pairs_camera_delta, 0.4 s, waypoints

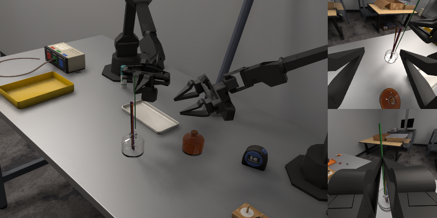R -81 -51 1143, -28 57 -77, -96 -17 23, 2. L 49 -9 1103, -92 40 3, -22 -57 79, 66. Camera 729, 6 -87 -49

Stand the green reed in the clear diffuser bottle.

R: position x=-1 y=+10 z=-1 rotation rx=-0.1 ry=-0.3 rz=+0.0 grip=-2
